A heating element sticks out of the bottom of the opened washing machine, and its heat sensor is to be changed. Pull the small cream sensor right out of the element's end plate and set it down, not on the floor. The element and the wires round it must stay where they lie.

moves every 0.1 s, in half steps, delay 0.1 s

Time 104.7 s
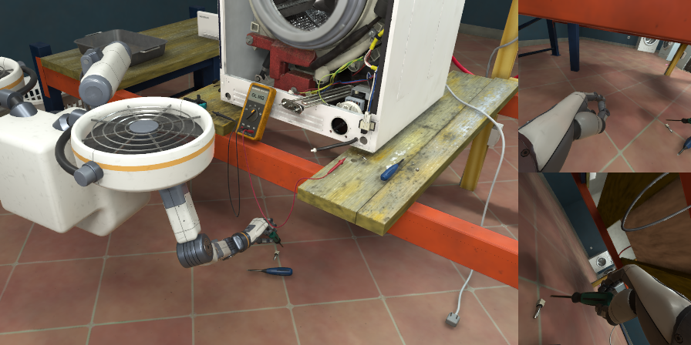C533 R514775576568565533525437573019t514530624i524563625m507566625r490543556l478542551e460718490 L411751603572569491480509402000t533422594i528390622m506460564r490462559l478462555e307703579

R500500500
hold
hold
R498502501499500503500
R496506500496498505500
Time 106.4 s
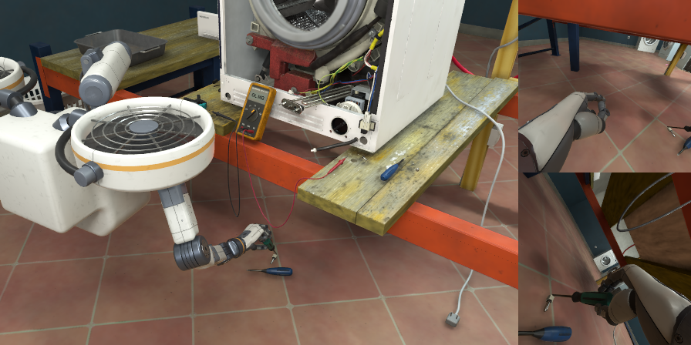C533 R508777568565569532526440576019t515530624i524563625m507566625r490543556l478542551e459715484 L411751603572569491480509402000t533422594i528390622m506460564r490462559l478462555e307703579

R491498485
R491500485
R495500491
R498500497
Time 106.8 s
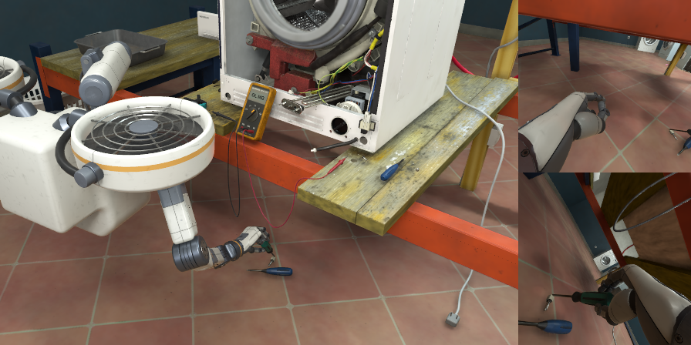C533 R507777565565569532526440576019t515530624i524563625m507566625r490543556l478542551e458713481 L411751603572569491480509402000t533422594i528390622m506460564r490462559l478462555e307703579

hold
hold
R500490504
R503482510499500498500
R511480503498500497500
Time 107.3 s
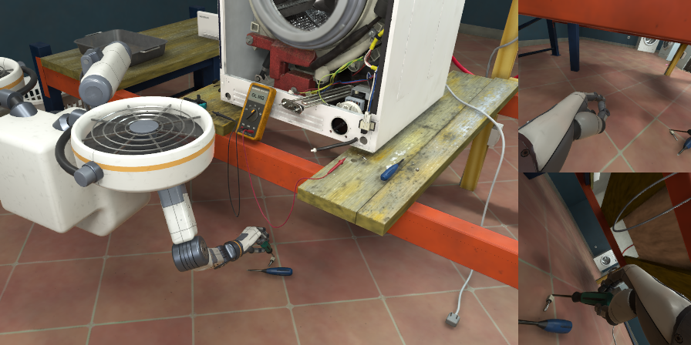C533 R507777565565569532526440576019t515530624i524563625m507566625r490543556l478542551e458713481 L411751603572569491480509402000t533422594i528390622m506460564r490462559l478462555e307703579

R522484489500498496500
R531488474500496496500
R537494464500496496500
R537498460498498497500
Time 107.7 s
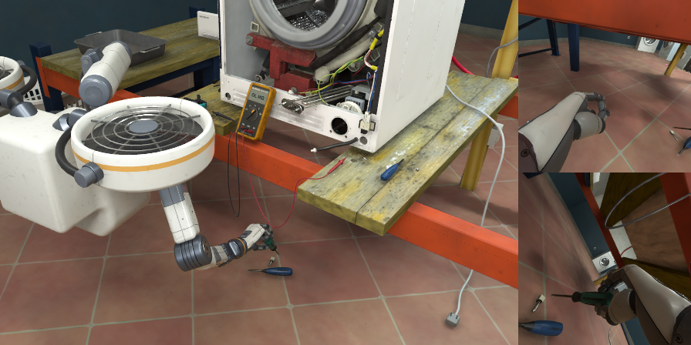C533 R512773562567567533523440577019t515530624i524563625m507566625r490543556l478542551e463709478 L411751603572569491480509402000t533422594i528390622m506460564r490462559l478462555e306703579

R535502461497498495500
R523514468
R508524474
R499520475
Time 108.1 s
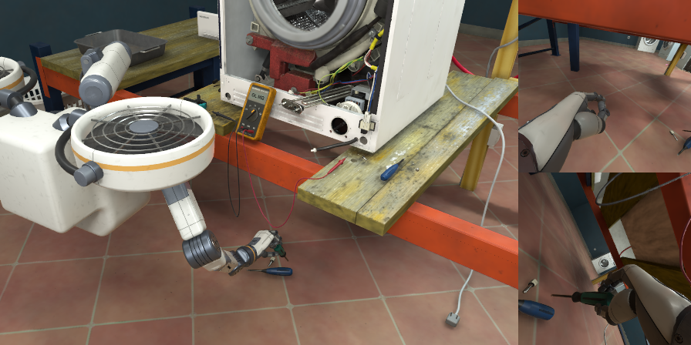C533 R518775554568566533520441578019t515530624i524563625m507566625r490543556l478542551e467706478 L411751603572569491480509402000t533422594i528390622m506460564r490462559l478462555e307703579

R496510474
R493504472
R493502472
R493502472
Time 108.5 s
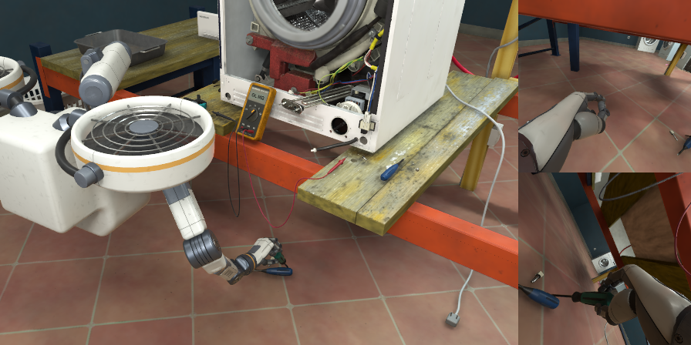C533 R517777549568566532520441578019t515530624i524563625m507566625r490543556l478542551e467705477 L411751603572569491480509402000t533422594i528390622m506460564r490462559l478462555e307703579

R493502472
R491500473t504533486i497484494
R489500474
R487500478
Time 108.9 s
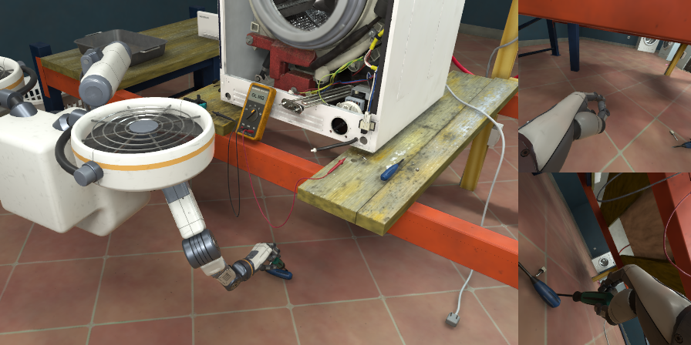C533 R515777542568566532521441578019t516530624i523563625m507565625r490543556l478542551e466702474 L411751603572569491480509402000t533422594i528390622m506460564r490462559l478462555e307703579

R487498482
R498490497
R511478507e502490492
R518468508503498498500
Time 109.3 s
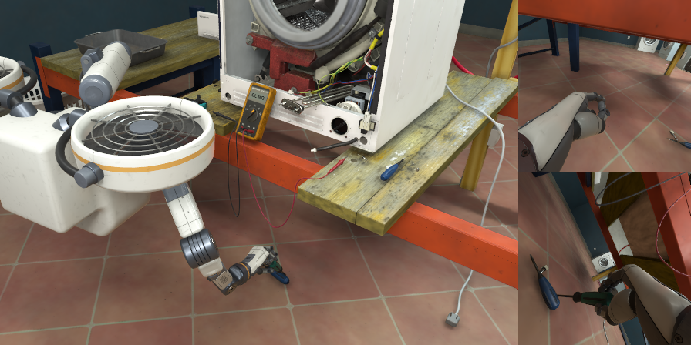C533 R514776540568566532521441578019t515530624i523563625m507566625r490543556l478542551e466700472 L411751603572569491480509402000t533422594i528390622m506460564r490462559l478462555e307703579

R520462502506498499500
R520462495508500498500
R518470492507500496500
R510482494
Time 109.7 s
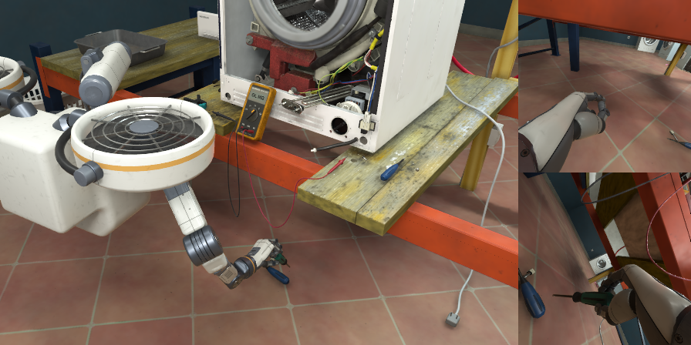C533 R518769540568564535520438576019t515530624i523563625m507566625r490543556l478542551e468696470 L411751603572569491480509402000t533422594i528390622m506460564r490462559l478462555e306703579

hold
hold
hold
R509500492501508502500t504532486i498484494m498487495
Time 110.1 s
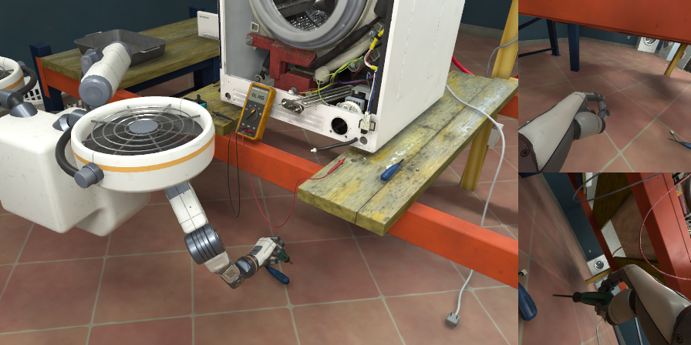C533 R519767539569563536519436575019t515530624i523563625m507566625r490543556l478542551e469695470 L411751603572569491480509402000t533422594i528390622m506460564r490462559l478462555e306703579

R521498481501516502500
R531496470501526502500t504531487i498485494m499488495
R536492462502532503500
R536490455503534505500t505529488m500488495
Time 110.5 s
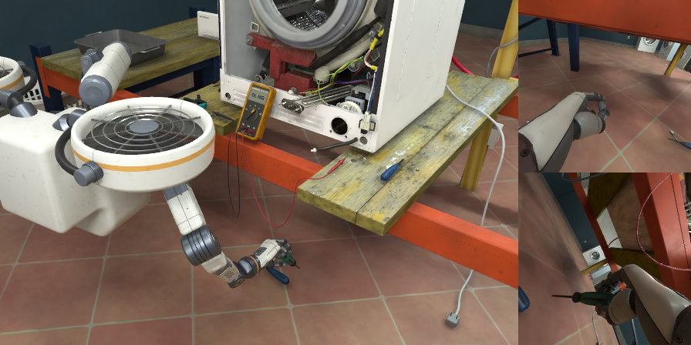C533 R524766534573563526530436571019t514530624i524563625m506566625r490543556l478542551e467696469 L411751603572569491480509402000t533422594i528390622m506460564r490462559l478462555e306703579

R534488452506536506500
R531484451506536506500
R526482450506536506500
R523480449508536505500
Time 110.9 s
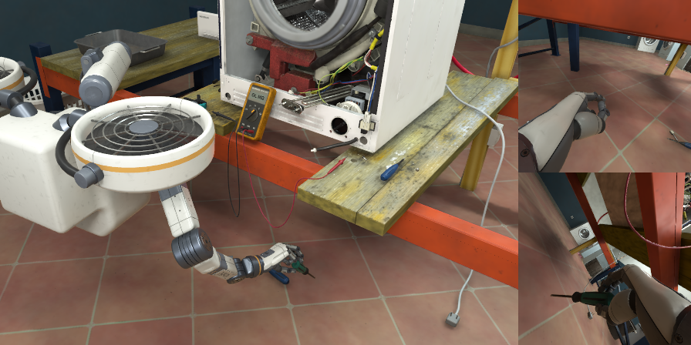C533 R532763521574567507553436555019t514530624i524563625m505566625r490543556l478542551e461696466 L411751603572569491480509402000t533422594i528390622m506460564r490462559l478462555e306703579

R521480448509534504500
R516480449511534503500
R513478448512534505500
R511478447512534505500
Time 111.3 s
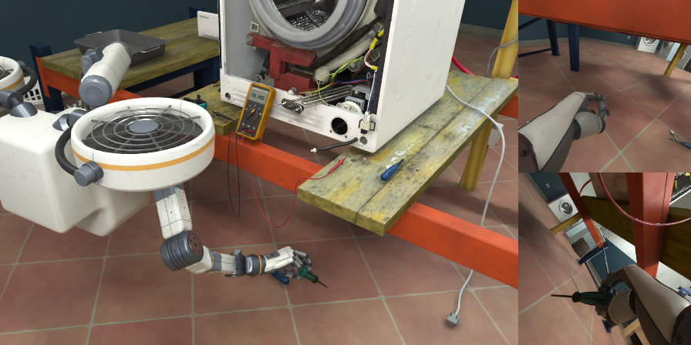C533 R536759509571570493567434534019t514530624i524563625m505566625r490543556l478542551e455696464 L411751603572569491480509402000t533422594i528390622m506460564r490462559l478462555e306703579

R508476447511534503500
R504476444513534502500
R504476444513534502500
R501478443514534501500
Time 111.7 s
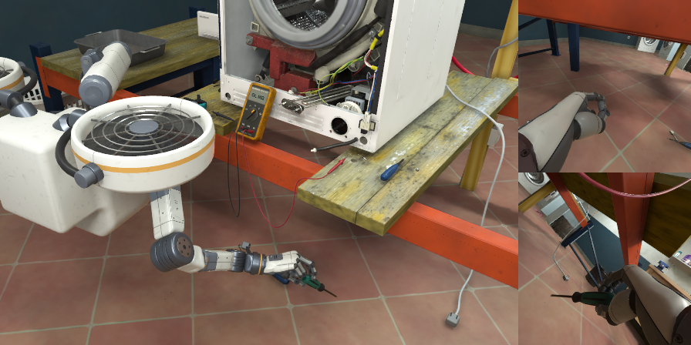C533 R537754497566572482575434510019t514530624i524563625m505566625r490543556l478542551e449695463 L411751603572569491480509402000t533422594i528390622m506460564r490462559l478462555e306703579

R499476440514534501500e458516504
R497474437515534498500e442526511
R496474438515532498500e443530518
R494474439515532498500e449532523
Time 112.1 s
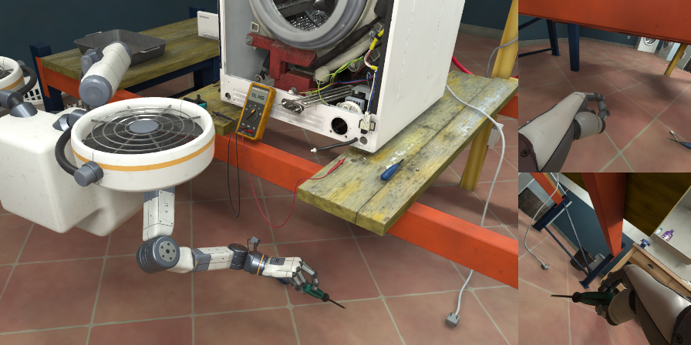C533 R537750485562575475574434486019t514530624i524563625m505566625r490543556l478542551e442698463 L411751603572569491480509402000t533422594i528390622m506460564r490462559l478462555e306703579

R494474439517532497500e457530525
R492474440518532494500e471520517
R489474439518532494500
R490472443516532495500
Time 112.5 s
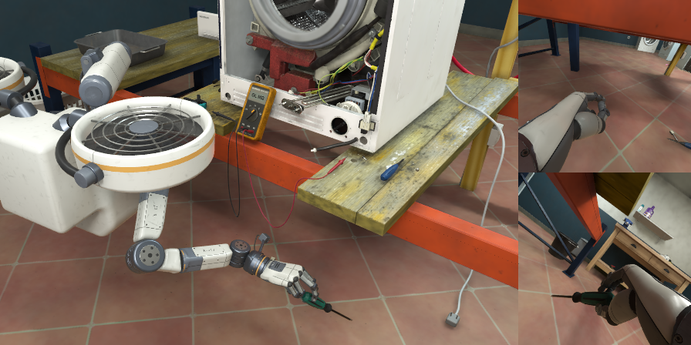C533 R535745472557577470566436461019t514530624i524563625m505566625r490543556l478542551e432704468 L411751603572569491480509402000t533422594i528390622m506460564r490462559l478462555e306703579

R488470444518532494500
R487468447518532492500
R487466447518530492500e497498499
R489464451518530492500e501496497
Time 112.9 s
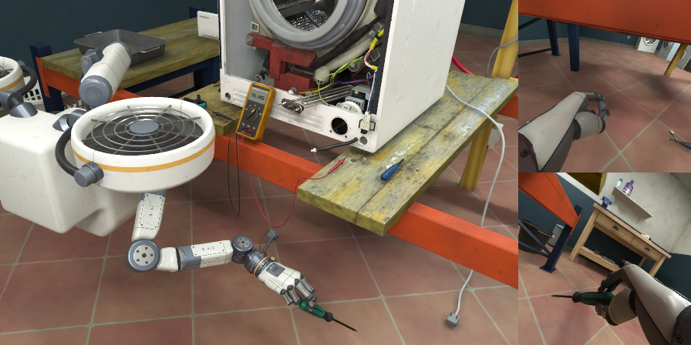C533 R532738460553578468551440438019t514530624i524563625m505566625r490543556l478542551e430704469 L411751603572569491480509402000t533422594i528390622m506460564r490462559l478462555e306703580

R489460453519530489500e502498499
R492454458521528488500
R494448462521526488500
R502434471520522483500
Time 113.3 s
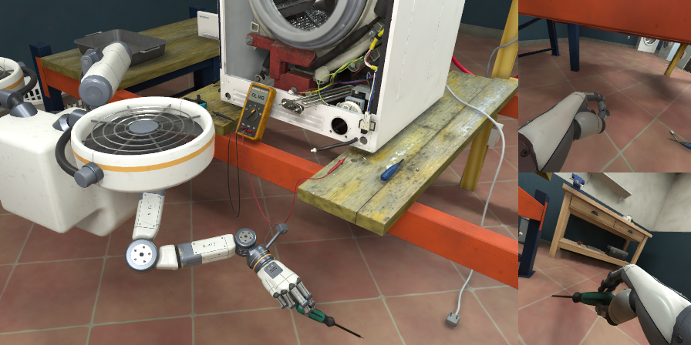C533 R530729450552579468532448421019t514530624i524563625m505566625r490543556l478542551e430704468 L411751603572569491480509402000t533422594i528390622m506460564r490462559l478462555e306703579

R508418479523518480500e522514510
R512406486520514479500e530512508
R512402488517512478500e538500498
R514398492515510477500e543490491
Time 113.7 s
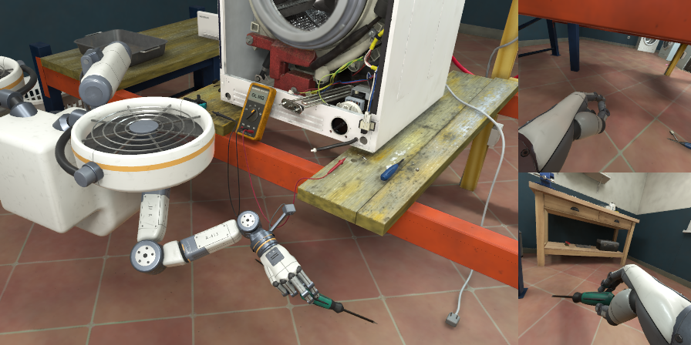C533 R533708445561575474512459410019t514530624i524563625m505566625r490543556l478542551e437705469 L411751603572569491480509402000t533422594i528390622m506460564r490462559l478462555e307703579

R516398495515508477500e547486489
R519398496515506477500e552482490
R519400496514504480500e555478491
R520402498512502481500e559472490
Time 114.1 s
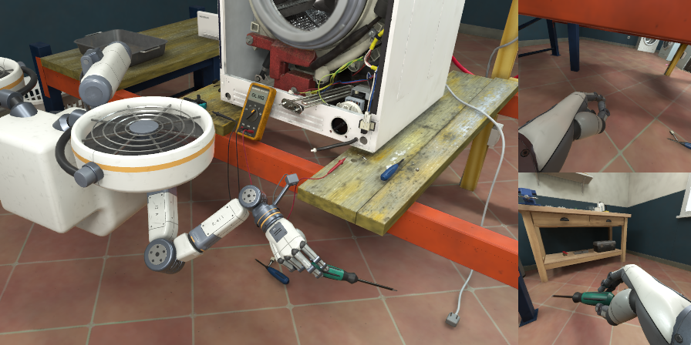C533 R537689444570568478502467406019t514530624i524563625m505566625r490543556l478542551e445703467 L411751603572569491480509402000t533422594i528390622m506460564r490462559l478462555e306703579

R524402502513500483500e565466492
R536406509515496486500e571458495
R546414519515488491500e574452500
R555426535510480494500e569456506
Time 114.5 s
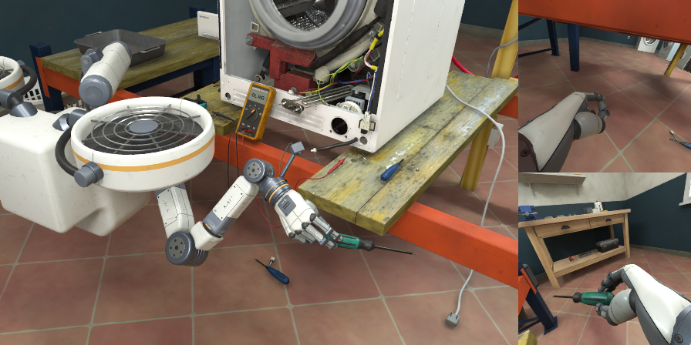C533 R545666446578562489502479402019t514530624i524563625m505566625r490543556l478542551e463692465 L411751603572569491480509402000t533422594i528390622m506460564r490462559l478462555e307703579

R561440548509474495500e562460510
R561448559508468498500e554464512
R557456564506466499500e546468515
R545468569506466499500e538476517
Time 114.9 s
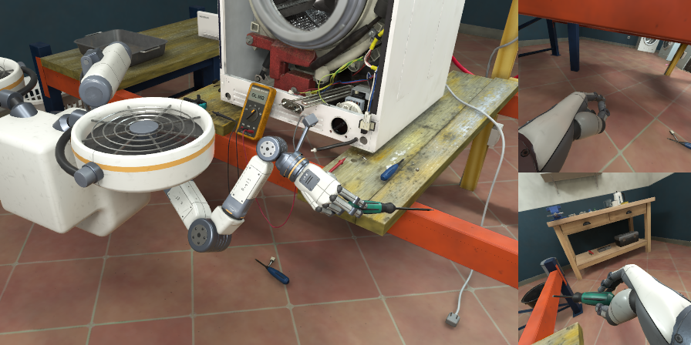C533 R556655457579561507521485403019t514530624i524563625m505566625r490543556l478542551e473686467 L411751603572569491480509402000t533422594i528390622m506460564r490462559l478462555e306703579

R536478572506464499500e527484514
R526486575504464500500
R516492579504464502500
R507500575501466506500
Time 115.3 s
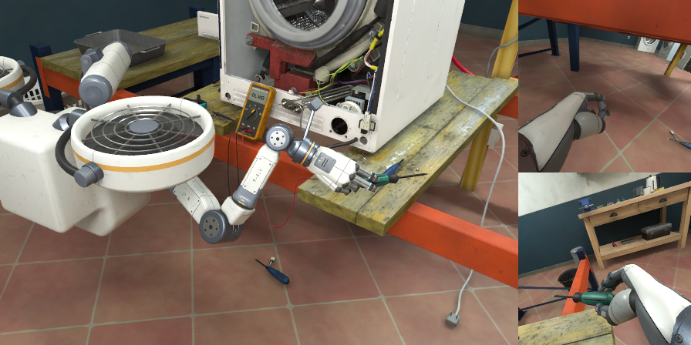C533 R564651474574560530545489412019t514530624i524563625m505566625r490543556l478542551e480682470 L411751603572569491480509402000t533422594i528390622m506460564r490462559l478462555e307703579

R501504572501464509500
R495508570501464509500
R488510565499466510500
R486510550498474508500e502494499
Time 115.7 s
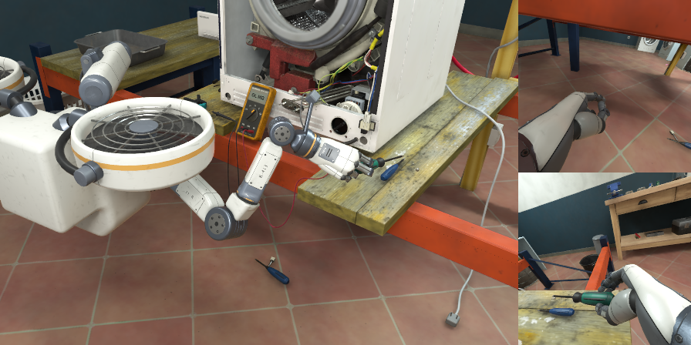C533 R562653492557565550570493429019t514530624i524563625m505566625r490543556l478542551e483681473 L411751603572569491480509402000t533422594i528390622m506460564r490462559l478462555e307703579

R488506535499482505500
R492504518499490503500
hold
R500500500500498500500
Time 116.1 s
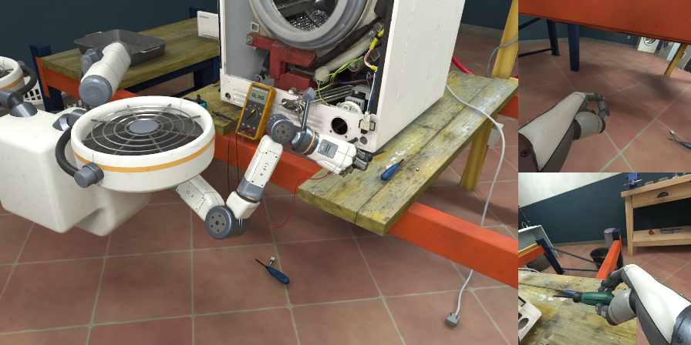C533 R561654497551567554576495435019t514530624i524563625m505566625r490543556l478542551e483680472 L411751603572569491480509402000t533422594i528390622m506460564r490462559l478462555e307703579

hold
hold
R508502509t504527490i498486495m500489496
R518508522t504524491i498488496m501491497
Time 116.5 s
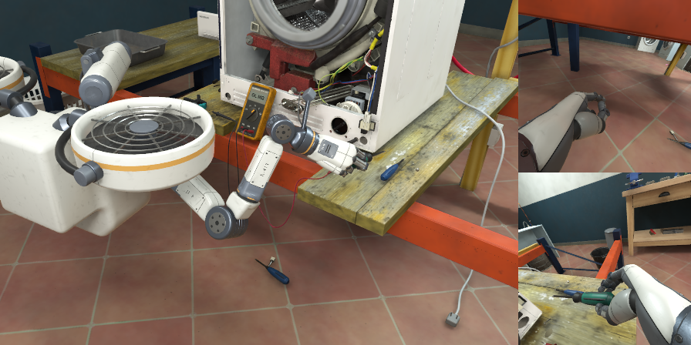C533 R561654497551567555576495436019t514530624i524563625m505566625r490543556l478542551e483680472 L411751603572569491480509402000t533422594i528390622m506460564r490462559l478462555e307703579

R528512535t504522492i498489496m501492497
R532514542t504520493
R535516547t504519494i498490497m500492498
R535516547
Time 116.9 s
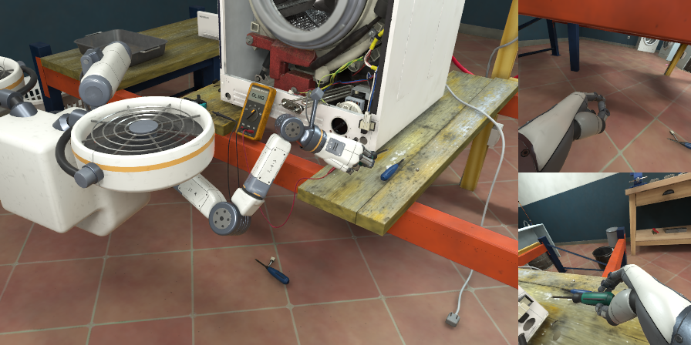C533 R567657505551567554576495436020t514530624i524564625m507567625r490543556l478542551e485679474 L411751603572569491480509402000t533422594i528390622m506460564r490462559l478462555e307703579

R534516545t503518494m499493498
R533518543i498490497
R523524531t503517495e505488501
R512528516
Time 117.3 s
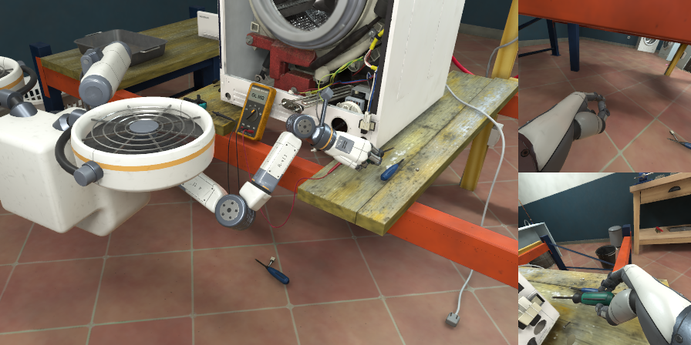C533 R574661515551567554576494436020t514530624i524564625m506567626r490543556l478542551e488676476 L411751603572569491480509402000t533422594i528390622m506460564r490462559l478462555e307703579

R506528506
R501524502i498491497
R500522500
R499520498
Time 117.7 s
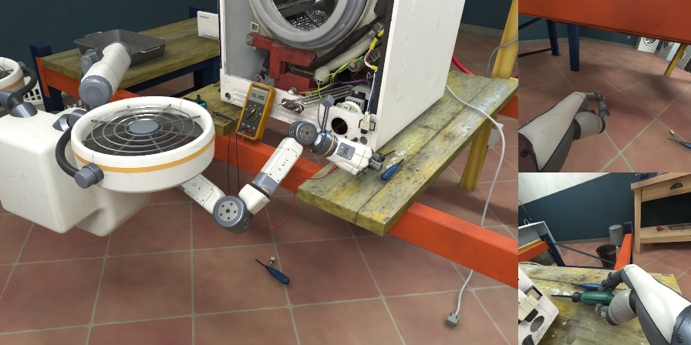C533 R575666516551567554576494436020t514530624i523564625m506567626r490543556l478542551e487677475 L411751603572569491480509402000t533422594i528390622m506460564r490462559l478462555e306703579

R499518498
R500518500
R500520500
R500518500
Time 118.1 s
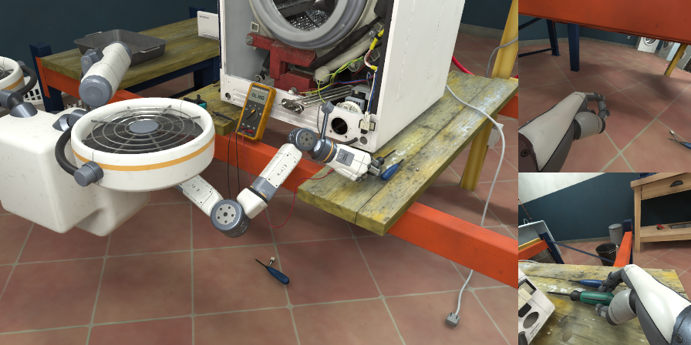C533 R575671516551567554576494435021t514530624i523564625m506567626r490543556l478542551e485679474 L411751603572569491480509402000t533422594i528390622m506460564r490462559l478462555e306703579

hold
hold
hold
Rt501509498i500495499m500496499
Rt499500500i500499500m500499500
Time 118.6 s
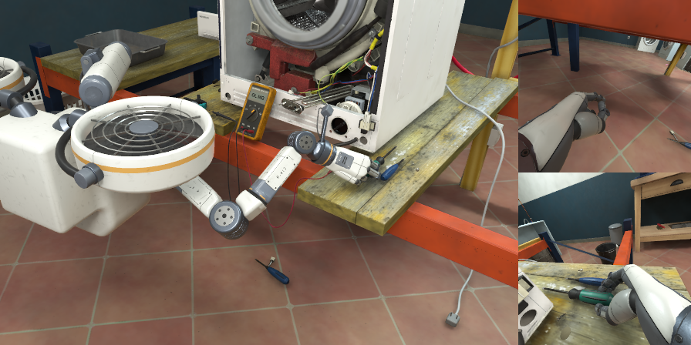C533 R575672516551566555576494436021t515529624i524564625m506567626r490543556l478542551e484680474 L411751603572569491480509402000t533422594i528390622m506460564r490462559l478462555e306703579

R500500500t500498500i500502500m500502500
R500498500t500496500i499504500m500504500
R500490500t500493500i499507500m500507499r500499502l500499501
R497480499i500507500r500497503l500500503
R496472498i501503500m500501499r500498506l500499503
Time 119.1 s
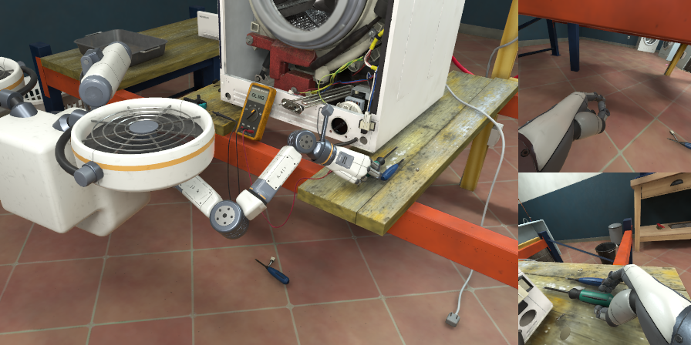C533 R575671516551567554576495435033t515523625i523570625m506573626r490542557l478541552e485679474 L411751603572569491480509402000t533422594i528390622m506460564r490462559l478462555e306703579

R495470496t500499500r500499504l501497504
R495470491r500500503l501498505
R494476490m501499500r500500502l500500503
R496486493r500500502l500501503
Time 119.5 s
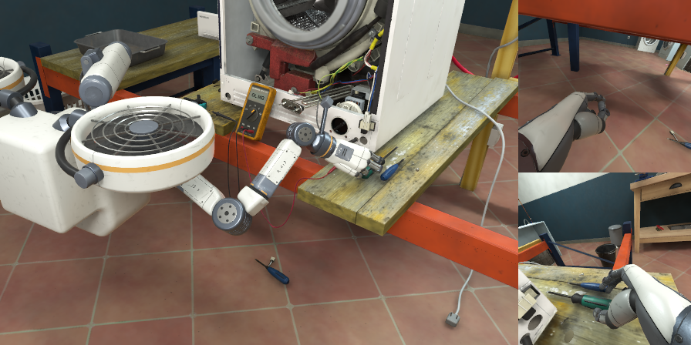C533 R574665514551567554576494435036t515521625i524572625m506572625r490540562l478539557e487678475 L411751603572569491480509402000t533422594i528390622m506460564r490462559l478462555e306703579

Rr500500502l500500502
Rr500500502
Rr500500502
R499498498t500494500i500506500m500506500l501500500
R493492481500506500500i500507500m500507500e493498492
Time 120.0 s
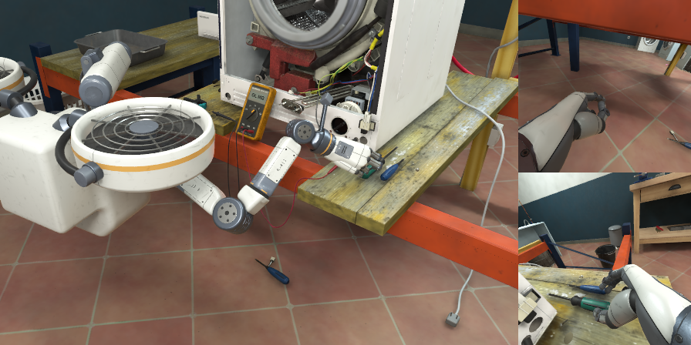C533 R574664514551567554576495435036t515521625i524572625m507572625r490540565l478539560e487678475 L411751603572569491480509402000t533422594i528390622m506460564r490462559l478462555e306703579

R487486459501514497500e488500488
R478482432500522496500
R472480410498526497500
R466482399498530497500
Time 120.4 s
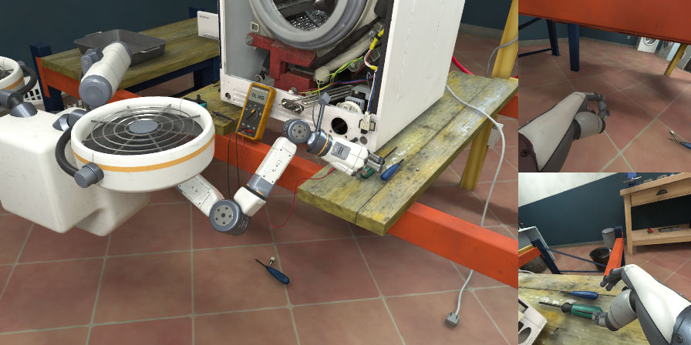C533 R571661505557566549570493429048t514516625i524578625m507579625r490540566l479539559e484679473 L411751603572569491480509402000t533422594i528390622m506460564r490462559l478462555e306703579

R462486401498532497500e474514483
R459490403496534498500e473512481
R458496406495534499500e474512483
R458508413496536500500e472514484
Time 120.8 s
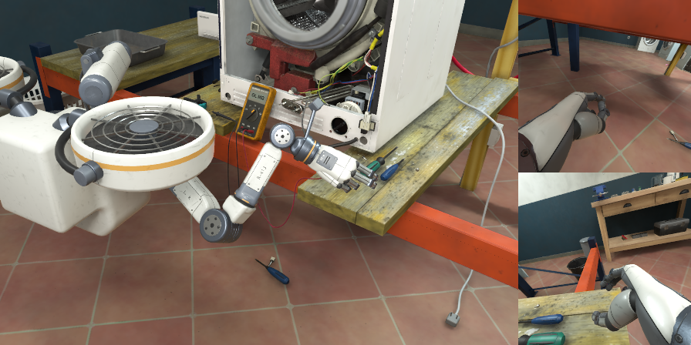C533 R563657483568565533551490414048t514515625i524579625m507579625r490540566l479539559e479682470 L411751603572569491480509402000t533422594i528390622m506460564r490462559l478462555e307703579

R456516417496536500500e468516484
R453528425496536500500e460520484
R450540427497536502500e453526484
R449554433496534505500e450530486
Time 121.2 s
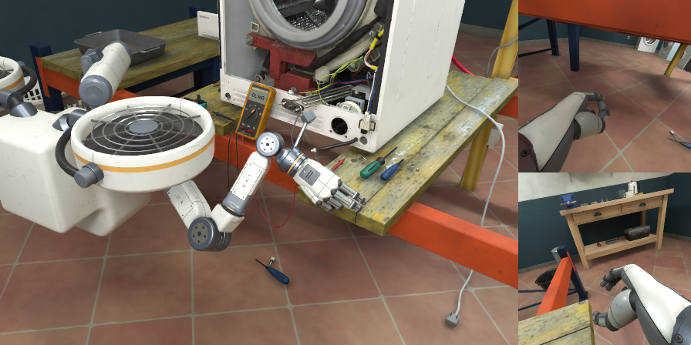C533 R552662462575566509523487404048t514515625i524579625m507579625r490540566l479539559e469687466 L411751603572569491480509402000t533422594i528390622m506460564r490462559l478462555e307703579

R448564440496532505500e446536490
R455578459494522506500e440540496
R463592477493512509500e434542502
R476602495493502511500e437540507
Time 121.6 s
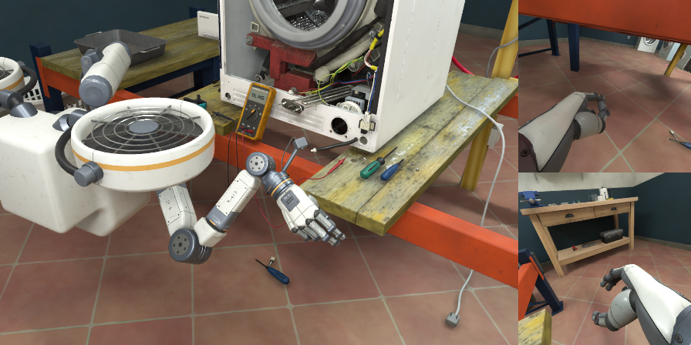C533 R542675451573568493505484401048t514515625i524579625m507579625r490540566l479539559e460694464 L411751603572569491480509402000t533422594i528390622m506460564r490462559l478462555e306703579

R486604508494494513500e443536510
R490606515498490515500e449530512
R491606517498488515500e452526512
R492608518496486516500e454522513
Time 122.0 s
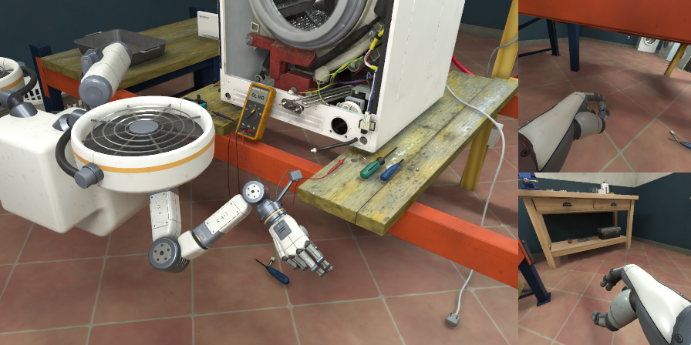C533 R538697452566574491509480402048t514515625i524579625m507579625r490540566l479539559e447702466 L411751603572569491480509402000t533422594i528390622m506460564r490462559l478462555e307703579

R492608518497484518500e462518513
R493604520497484518500e469516514
R494606522498484515500e473514514
R496604528498480515500e478512513
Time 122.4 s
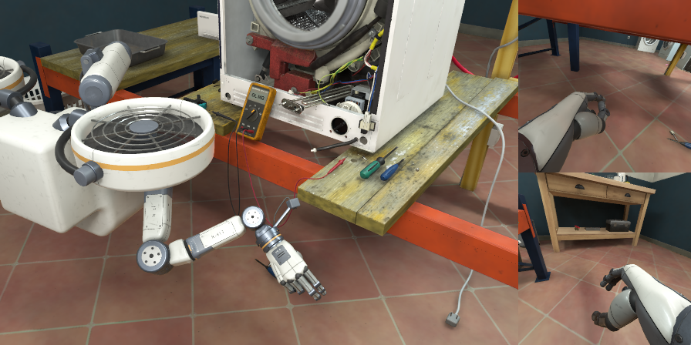C533 R536721457557582496523480405048t514515625i524579625m507579625r490540566l479539559e438706469 L411751603572569491480509402000t533422594i528390622m506460564r490462559l478462555e306703579

R499602533498478515500e486512511
R504598542499474514500e493510509
R508592549498470513500e501508506
R509584555498468513500e508506505
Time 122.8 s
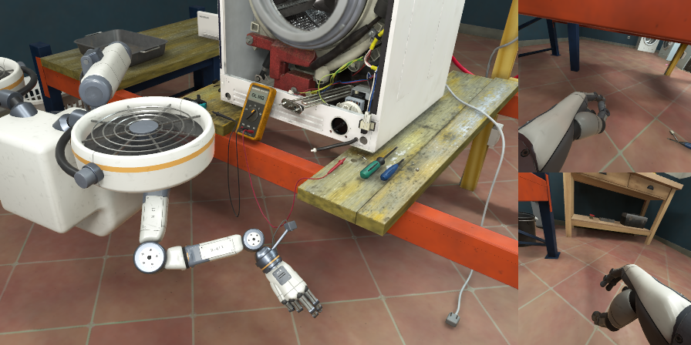C533 R535744465548588504541482410048t514515625i524579625m507579625r490540566l479539559e435709472 L411751603572569491480509402000t533422594i528390622m506460564r490462559l478462555e306703579

R511576558497466511500e515504505
R512568560497466511500e518502503
R511564561496466509500e523504503
R509558562496466509500
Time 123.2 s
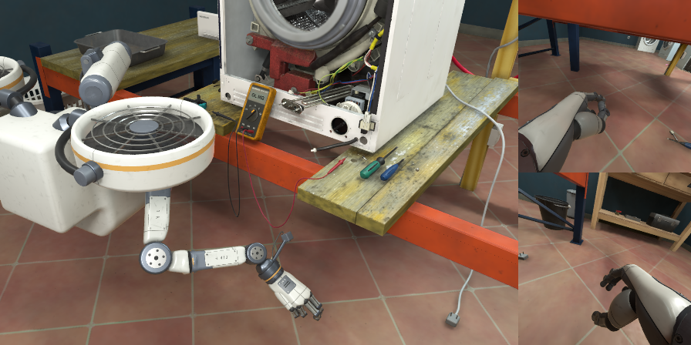C533 R537761477538592513563485424048t514515625i524579625m507579625r490540566l479539559e438710473 L411751603572569491480509402000t533422594i528390622m506460564r490462559l478462555e307703579

R509554562496466509500
R509550562497464506500
R506546561496466505500
R504544565496466505500
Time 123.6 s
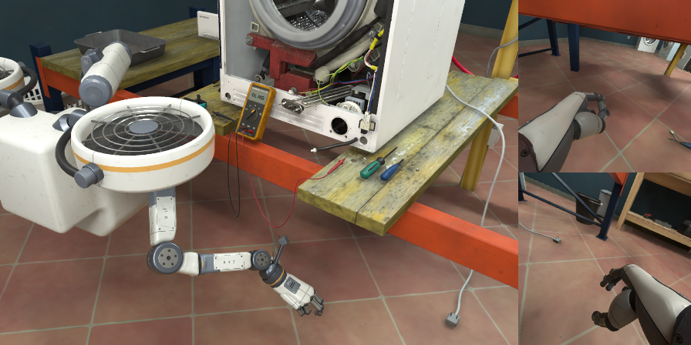C533 R538773491528594519581487443048t514515625i524579625m507579625r490540566l479539559e443711474 L411751603572569491480509402000t533422594i528390622m506460564r490462559l478462555e306703579

R504540565498464504500
R501538564498464504500
R501534564498466504500
R499530566499466503500
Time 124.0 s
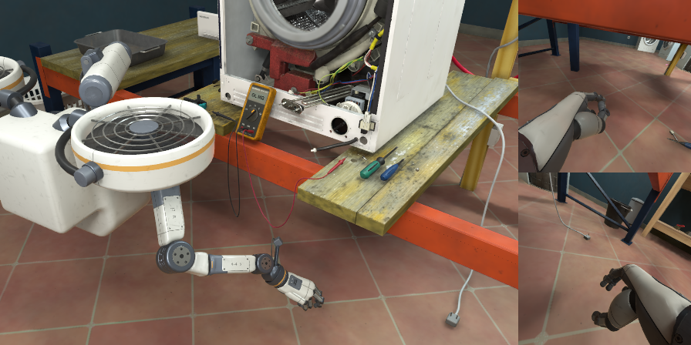C533 R539783507518596523595489470048t514515625i524579625m507579625r490540566l479539559e452711476 L411751603572569491480509402000t533422594i528390622m506460564r490462559l478462555e306703579

R497528569498464501500
R492526570500464500500
R491526571501464502500
R488526570501464502500
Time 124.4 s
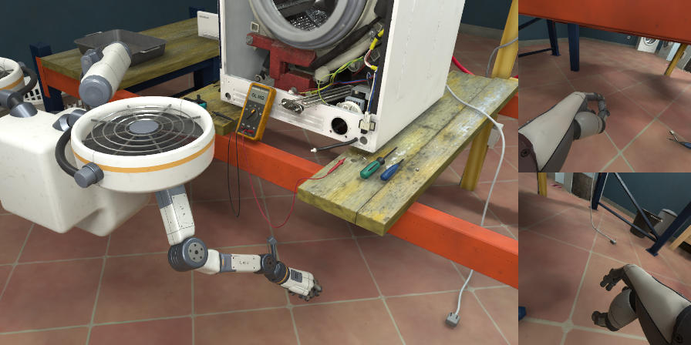C533 R537789522511596527599490497048t514515625i524579625m507579625r490540566l479539559e460711479 L411751603572569491480509402000t533422594i528390622m506460564r490462559l478462555e306703579

R486524571501464502500
R480524572502464503500
R476524570502466503500
R474524566501466506500
